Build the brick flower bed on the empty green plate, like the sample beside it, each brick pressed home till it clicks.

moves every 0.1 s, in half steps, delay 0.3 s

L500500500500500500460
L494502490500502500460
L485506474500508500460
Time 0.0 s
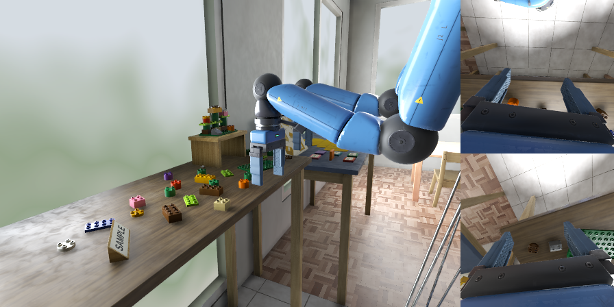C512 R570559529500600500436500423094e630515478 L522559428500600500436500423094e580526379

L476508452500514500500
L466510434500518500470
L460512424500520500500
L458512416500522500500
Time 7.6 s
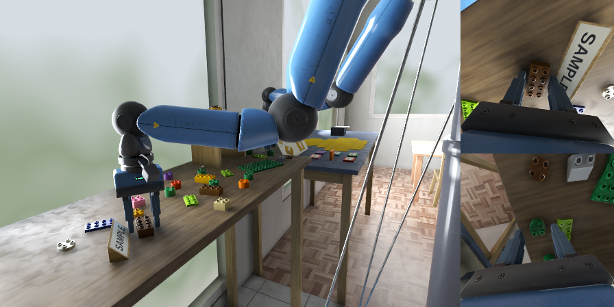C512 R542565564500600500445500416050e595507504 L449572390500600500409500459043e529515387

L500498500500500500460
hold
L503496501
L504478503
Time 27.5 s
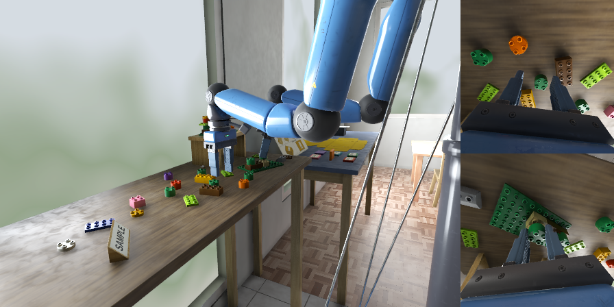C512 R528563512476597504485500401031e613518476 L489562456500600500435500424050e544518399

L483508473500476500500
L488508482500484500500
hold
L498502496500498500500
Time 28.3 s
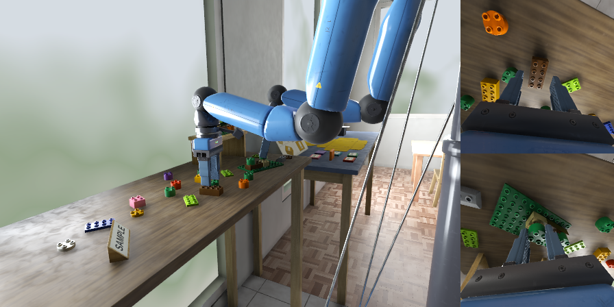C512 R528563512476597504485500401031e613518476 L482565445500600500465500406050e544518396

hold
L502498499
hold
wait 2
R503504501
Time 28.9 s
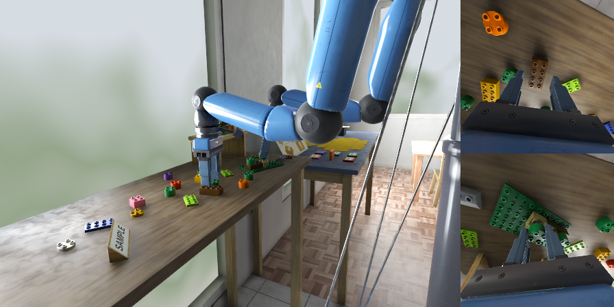C512 R527563512476597504485500401031e613518476 L482565445500600500465500406050e544518396

R504510500500498500500
R502510499
R500510500
R502514499
R504520500
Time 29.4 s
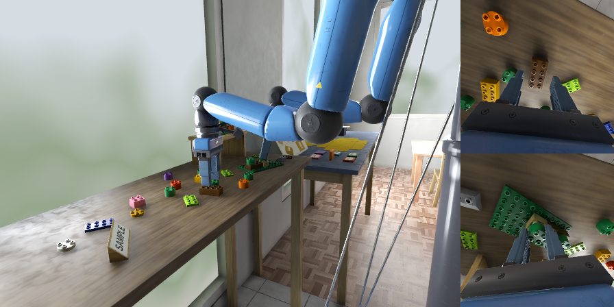C512 R528564512476597503486500401031e613518476 L482565445500600500465500406050e544518396

R504520500
hold
hold
R502508499 L499514503
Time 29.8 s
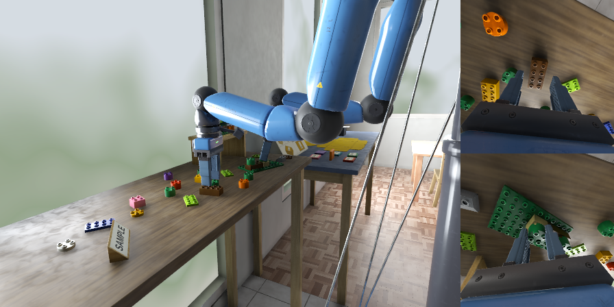C512 R528565512475597504486500401031e614518475 L482565444500600500465500406050e544518396

R500502500 L499526503
R500500500 L498528501
L500524500
L502516499
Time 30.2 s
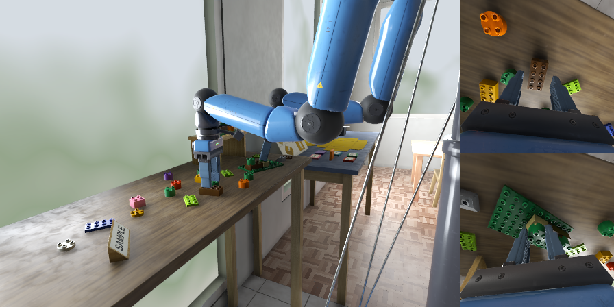C512 R528565512475597504486500401031e614519475 L482567444500600500465500406050e544518396

L502508499
L500504500
hold
hold
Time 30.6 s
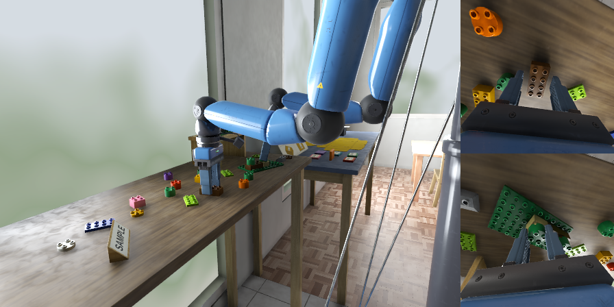C512 R528565512476597504486500401031e614519475 L482572445500600500465500406050e545518396

R500500500500500500512 L500498500500500500460
L500498500500500500460
L500500500500500500460
hold
L500500500500500500460
L500498500500500500468
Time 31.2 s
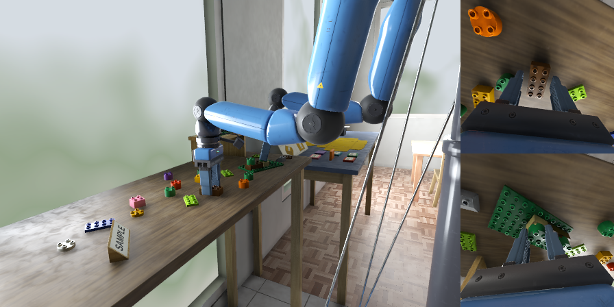C512 R528565512476597504486500401031e614519475 L482572445500600500465500406050e545518396

R503494501 L500496500
R507476501 L500478500
R516460500499500498507 L500458500
R540466506499500494500 L503444505500498500500
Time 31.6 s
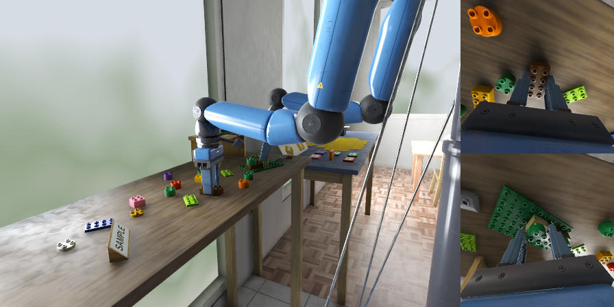C512 R528565512476597504486500401043e613519475 L482572445500600500465500406030e545518396

R565480510500500491500 L507442517500494500500
R588496515498500488500 L518458540500486500500
R604510518498500485500 L528476562500480500500
R609518520498502483500 L536484581500476500500
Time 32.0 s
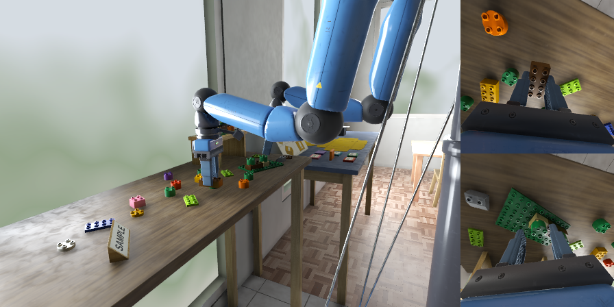C512 R532559513478597503485500401050e615519475 L482564445500600500465500406030e544518396

R609518520498502483500 L540486590500470500500
R605516520498500485500 L546488591500468500500
R596516518498500485500 L549488589502470499500
R575514511498502488500 L553486587502470499500
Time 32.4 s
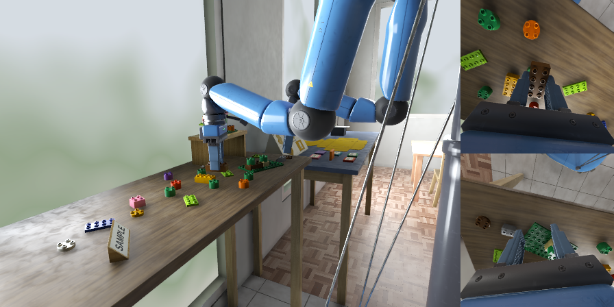C512 R554560516488599502485500401050e625520470 L487557458500600500479500402030e542517402

R552508508500500491500 L556486585502468499500
R526504506 L559488582500468500500
L562490580500468500500
L564494579502470499500
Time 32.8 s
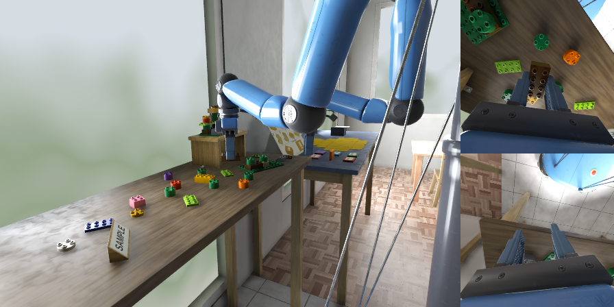C512 R574563520498600500484499401050e631519464 L498554478500600500503500400030e541514413

L568498577502470499500
L573500574502468499500
L575500570502468499500
L575498566500470500500
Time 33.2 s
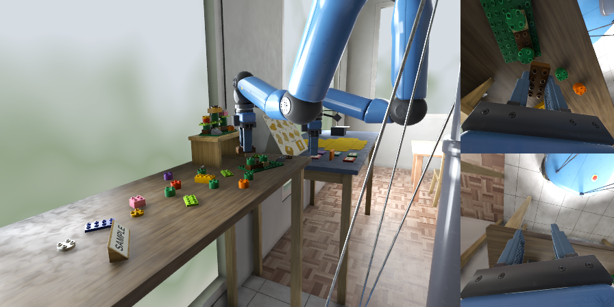C512 R578564521500600500485500401050e632519463 L512552496500600500526500404030e542510424

L571500559500472500500
L559508545502478499500
L542522531502484499500
L524544519
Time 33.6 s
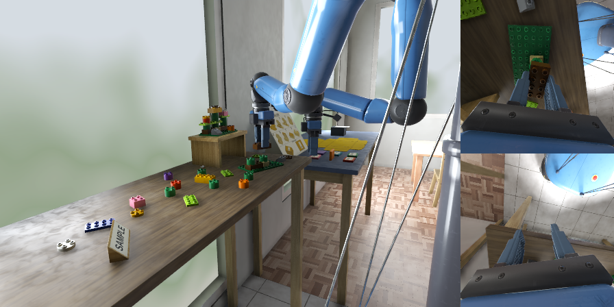C512 R578564521500600500485500401050e632519463 L529552512500600499549500413030e546504435

L510560506502496499500
L503556501
L500542500
L500522500
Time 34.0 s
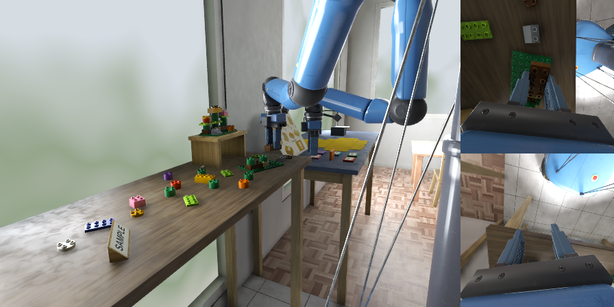C512 R578564521500600500485500401050e632519463 L539558520500600499559500419030e550501441

hold
L499500498
hold
hold
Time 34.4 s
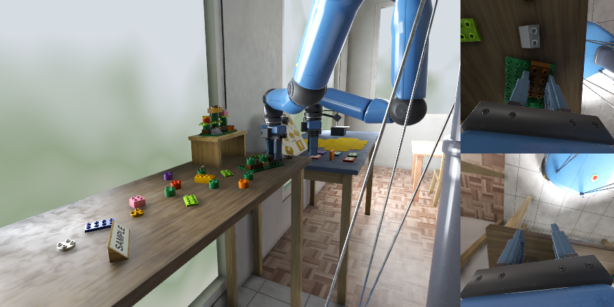C512 R578564521500600500485500401050e632519463 L539568520500600500560500420030e550501441

hold
L496502497
L493506495
L494506494500502500500
L498506496
L499508498
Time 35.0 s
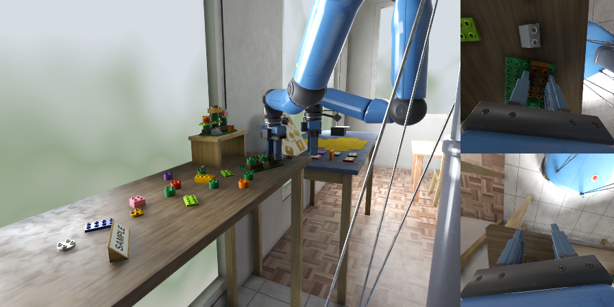C512 R578564521500600500485500401050e632519463 L539568520500600500560500420030e550501441

L500510500
L499520498
R500500500 L500534496
L500536496
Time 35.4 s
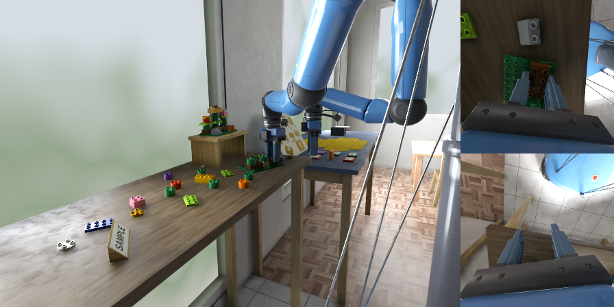C512 R578564521500600500485500401050e632519463 L538569519500600500559500419030e549501440

L500528496
L500528496497500499500
hold
L500526496
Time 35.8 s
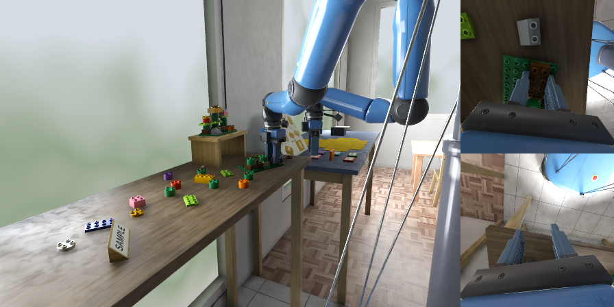C512 R578564520500600501485501401050e632519463 L538571519500600501559501420030e549501441

L501514497
L499502498498500501513
L500498500
hold
hold
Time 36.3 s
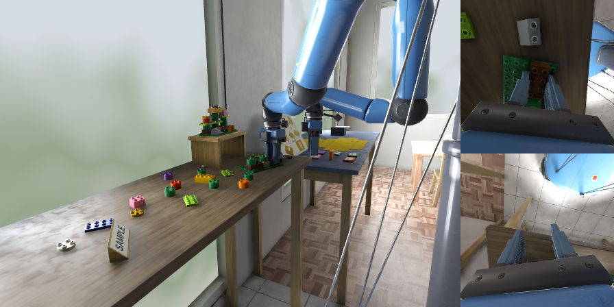C512 R578564520500600501485500401050e632519463 L538571519500600501559501420030e549501441

hold
hold
L500496500
L497478499
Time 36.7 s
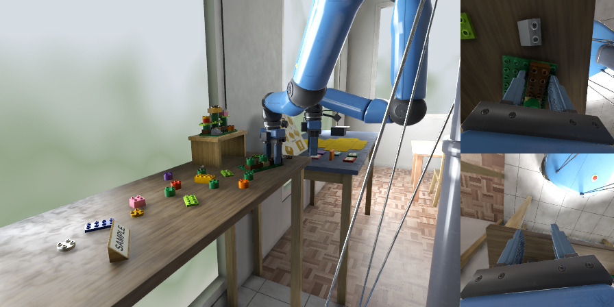C512 R578564521500600500485500401050e632519463 L538571519500600500559500420043e550501441

L494458494500502500507
L481448483500508500500
R498498496 L466450468500514500500
R481498483 L446466452500522500500
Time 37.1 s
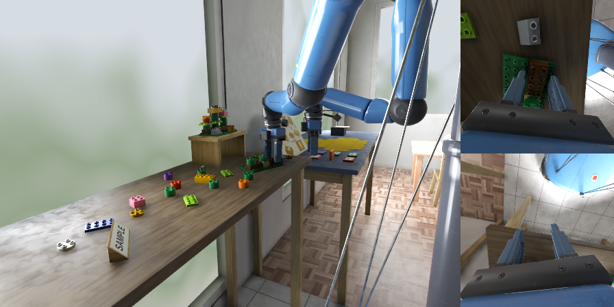C512 R578564521500600500485500401050e632519463 L538568519500600500559500420043e550501440

R463496466 L429486438499528498500
R442498450 L422498433497532499500
R426498436 L420500430498534501500
R419498428 L420502430500532500500
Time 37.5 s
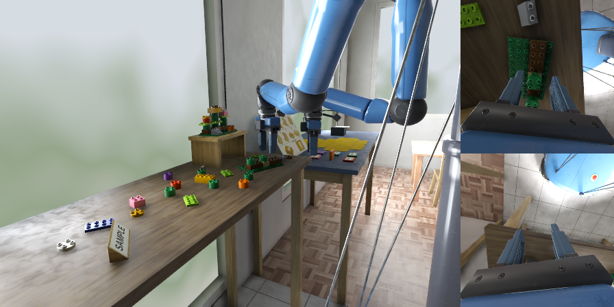C512 R576564519500600500485500401050e632519464 L530558513500600501550501414050e547505434

R418500426 L421502432500532500500
R418500426 L421504432498534501500
R417500425 L421506432498534501500
R417500425 L421508432500532500500
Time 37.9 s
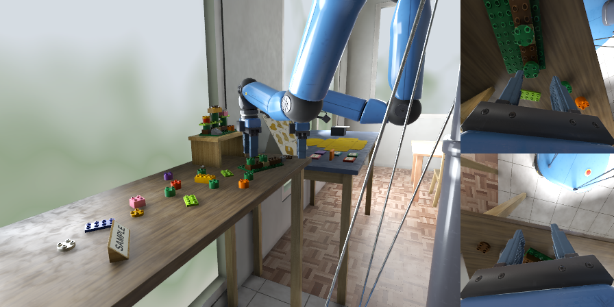C512 R561563506500600501485501401050e630520467 L513558497500600500527500404050e542510423

R416498427 L421508432500532500500
R416498427 L421508432499534503500
R416500426 L420508430499534503500
R416500426498502501500 L423508431500532500500
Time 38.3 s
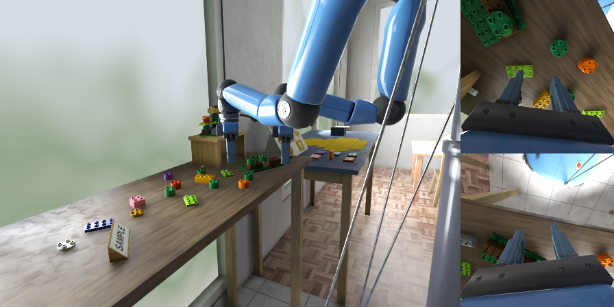C512 R543564489500600501485501401050e619519471 L495559482501600500502500400050e538513416

R416498427 L421508432500532500500
R420500430498500501500 L421508432498534501500
R428504435 L422508433498534501500
R445506450 L426508436499530503500
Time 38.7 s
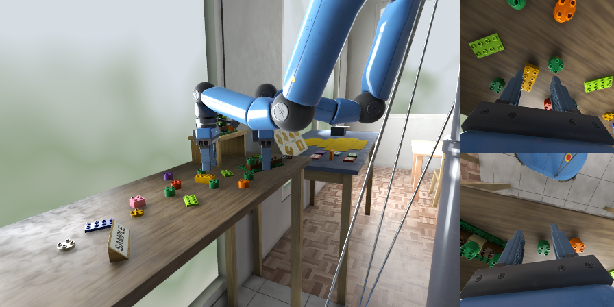C512 R524564473500600501484501401050e603517470 L477561466500600501477501403050e533513410

R464506467 L433510441501528502500
R481504483 L450510455500522500500
L466506471498514501500
L486504487498508501500
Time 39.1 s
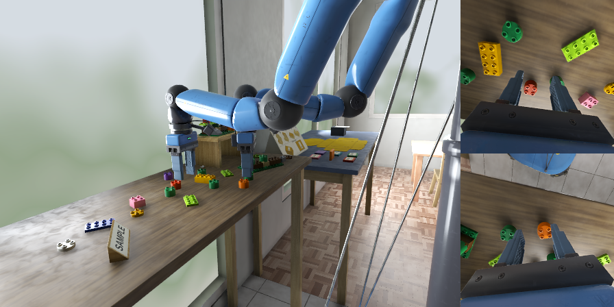C512 R509565459501600501484501401050e588511466 L460563451500600500454500411050e526511407

L496500497
hold
hold
R500514500
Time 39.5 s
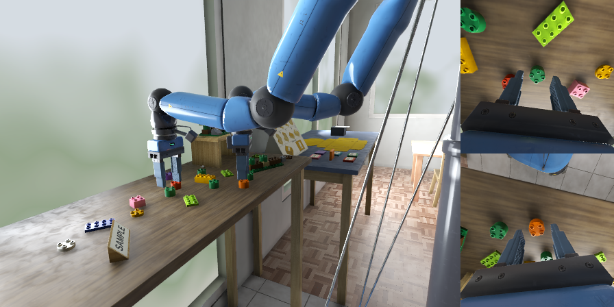C512 R506565457500600500484500401050e586510465 L452565444500600500443500418050e522510406

R500526500
R501528502
R500524500
R500516500
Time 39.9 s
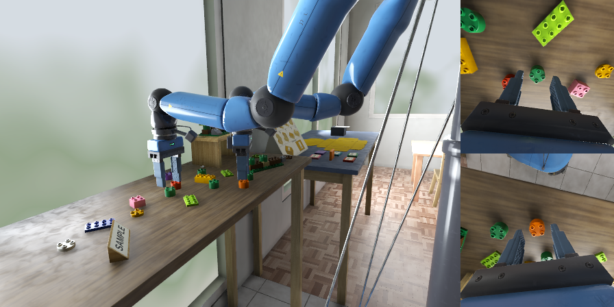C512 R506566457500600500484500401050e586510465 L452565444500600500443500418050e522510406

R500508500
R500504500
hold
hold
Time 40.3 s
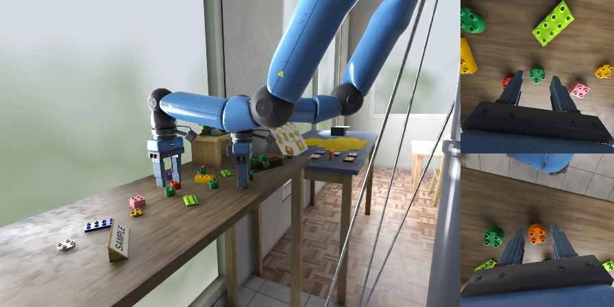C512 R506572457500600500484500401050e586510465 L452565444500600500443500418050e522510406

R500498500500500500460
R500498500500500500460
R500500500500500500460
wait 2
R500498500500500500461
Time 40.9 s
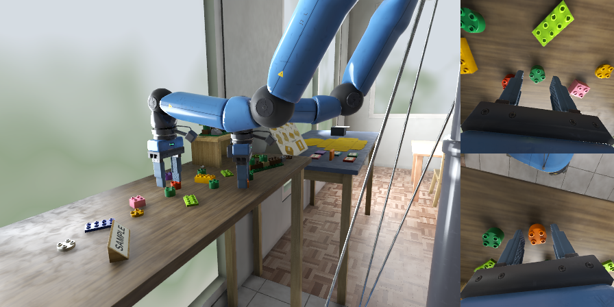C512 R506572457500600500484500401050e586510465 L452565444500600500443500418050e522510406

hold
hold
R500496500
R499476503
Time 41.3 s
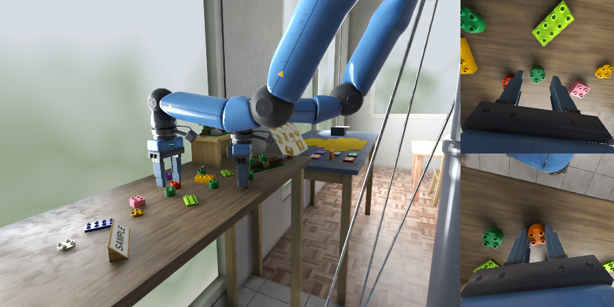C512 R506572457500600500484500401030e586510465 L452565444500600500443500418050e522510406

R495456507500502500500
R482454526500510500500
R464462547500518500500
R455478573500526500500
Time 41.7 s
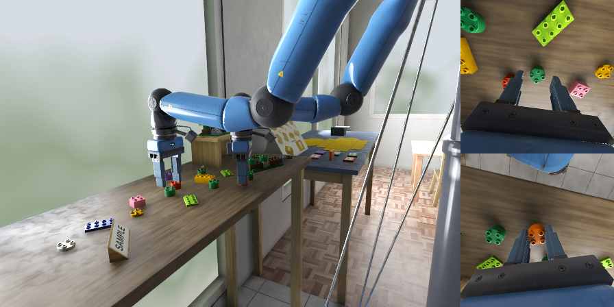C512 R506569458500600500484500401030e586510465 L452565444500600500443500418050e522510406

R453490590500532500500 L500500500
R465496597500536500500
R481498597500538500500
R500498596501538502500
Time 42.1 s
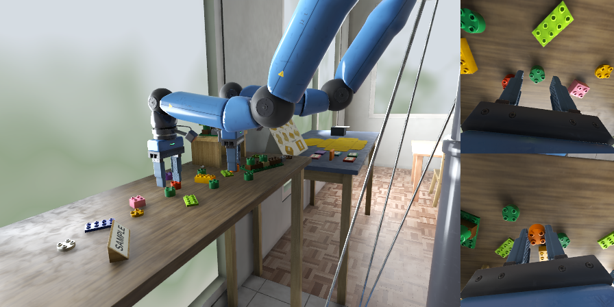C512 R498562470500600500468500405030e579507469 L452565444500600500443500418050e522510406

R518496595501536502500
R538496593502536499500
R551500588502536499500
R559510577500532500500
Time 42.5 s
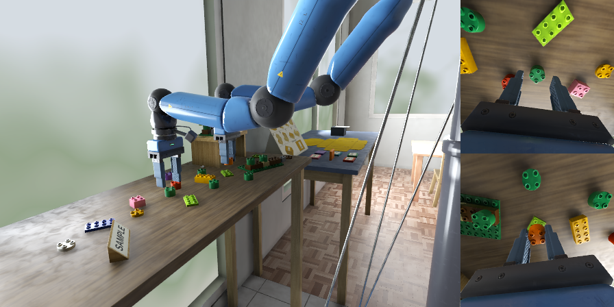C512 R495562492500600500442500418030e574503477 L451565444500600500443500418050e522510406

R558520564500526500500
R543528540502518499500
R524532519502508499500
R508522507
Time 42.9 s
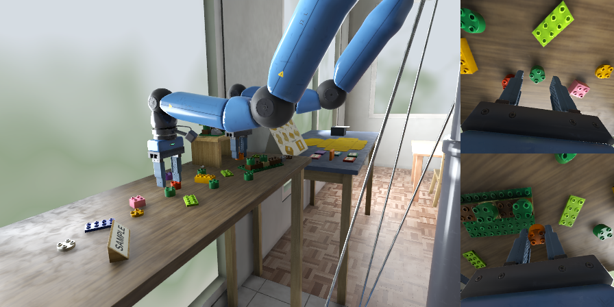C512 R506563510500600500423500436030e581506484 L452565444500600500443500418050e522510406

R501506502500502500500
hold
hold
R502500499
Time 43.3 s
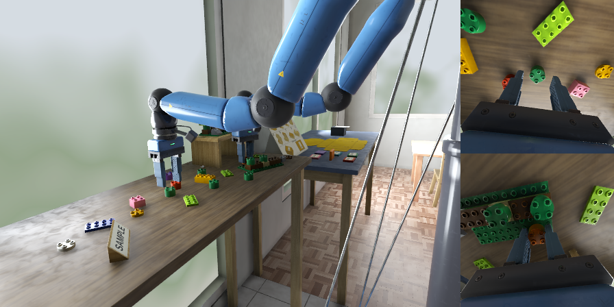C512 R511568515500600500420500440030e586508485 L452565444500600500443500418050e522510406

hold
R502502499
R501506502
R501510502
R500510500
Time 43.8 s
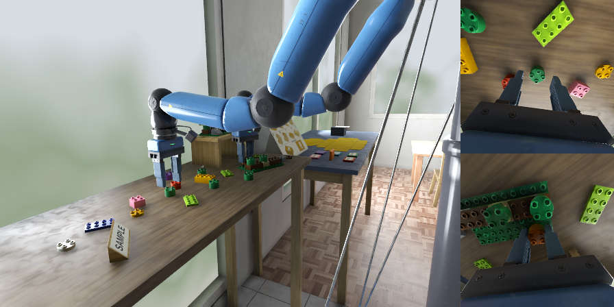C512 R511568515500600500419500441030e586508485 L452565444500600500443500418050e522510406

R502512499
R502518499
R504522498
hold
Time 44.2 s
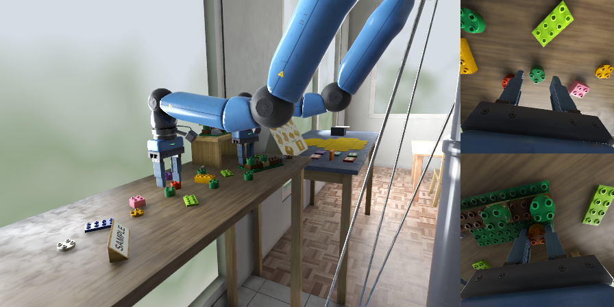C512 R511570515500600500419500441030e586508485 L452565444500600500443500418050e522510406

hold
R502508499 L496514502
R500502500 L496528502
R500500500 L498528501
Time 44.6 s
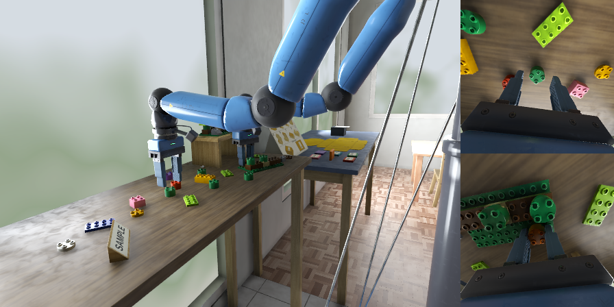C512 R511571515500600500419500441030e585508485 L452565444500600500443500418050e522510406

L500524500
L502516499
L500508500
hold
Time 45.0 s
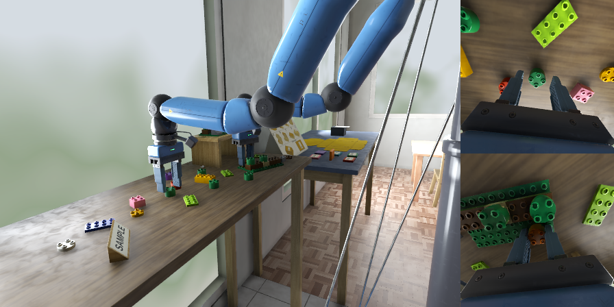C512 R511571515500600500419500441030e586509485 L451569444500600500443500418050e522510406

hold
R502500499500500500513 L500500500500500500460
L500500500500500500460
L502500499500500500460
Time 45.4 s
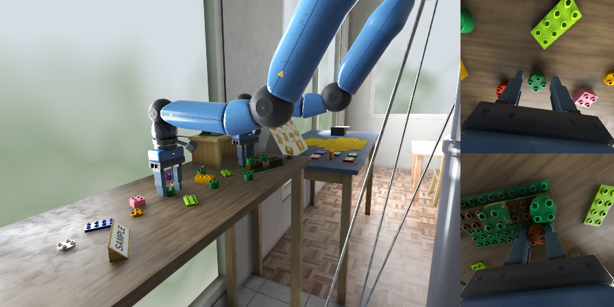C512 R511571515500600500419500441030e586508485 L451572444500600500443500418050e521510406

hold
L500498500500500500460
L500498500500500500468
R498494501 L501496502
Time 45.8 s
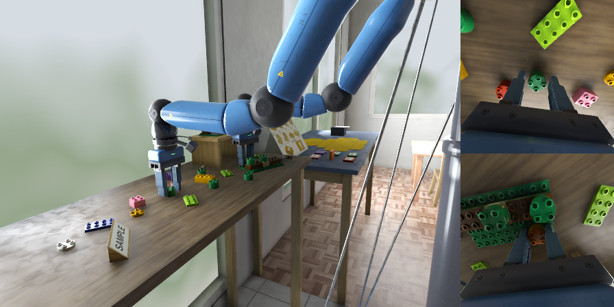C512 R511571515500600500419500441037e586509485 L452572444500600500443500418036e521510406

R500476500 L503480501
R503454501 L505460504
R509444504500498500500 L520454519500496500500
R519444510500496500500 L539458533500492500500
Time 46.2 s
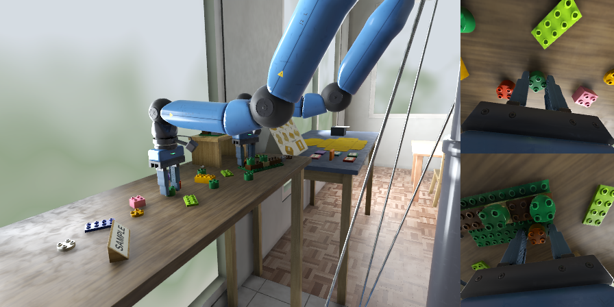C512 R511570515500600500419500441043e586509485 L452571444500600500443500418031e522510406

R543456524500492500500 L557472549500488500500
R569468538499486498500 L568484561500486500500
R585480547499482498500 L573490567500486500500
R592492550500480500500 L574492569500486500500
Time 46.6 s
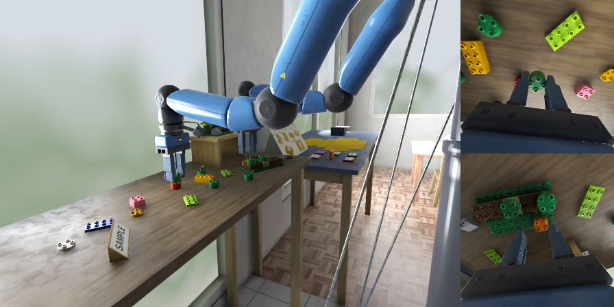C512 R514558516500600500421500439043e587509485 L457562450500600500447500415031e524511407

R594508551500480500500 L573492567500484500500
R591520548501482497500 L573492567502484499500
R574526539501486497500 L573492567502486499500
R555530529502488499500 L573492567502486499500
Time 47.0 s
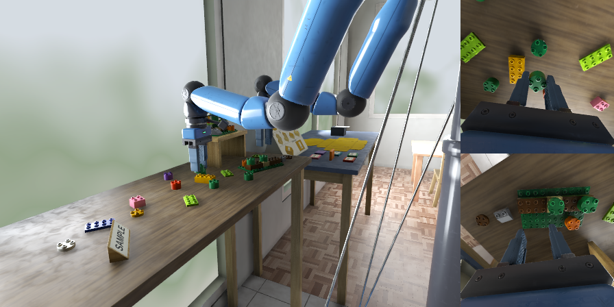C512 R533555527499600500430499429043e598514486 L474560465499600500457499410031e531512410

R529536516 L572492568501484497500
R510536506500498500500 L573492567499484498500
R503524501 L573492567500486500500
L572494565502486499500
